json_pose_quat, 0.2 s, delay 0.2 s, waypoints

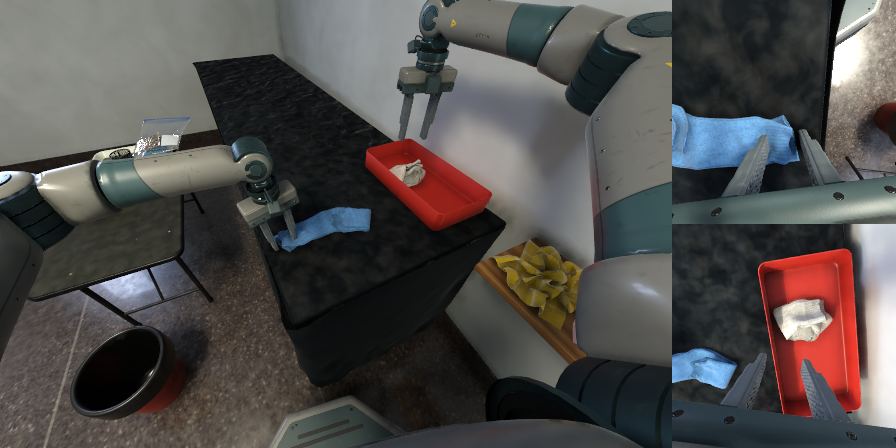R 725 -401 202, 0 0 -100, -9 -100 0, 54. L 587 10 15, 4 -9 -100, -38 92 -10, 47. Base. Head -14 46. Camera 134 -21 525, 67 -17 -72, -25 -97 0
{"right": {"position": [0.725, -0.401, 0.202], "rotation": [0.001, -0.999, 0.046, -0.001], "gripper": 0.054}, "left": {"position": [0.587, 0.010, 0.015], "rotation": [0.010, -0.192, 0.980, -0.049], "gripper": 0.047}, "base": [0.000, 0.000, 0.000], "head": [-0.251, 0.799]}

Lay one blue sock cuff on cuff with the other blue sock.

{"right": {"position": [0.726, -0.400, 0.202]}, "left": {"position": [0.587, 0.010, 0.011], "gripper": 0.042}, "head": [-0.235, 0.797]}
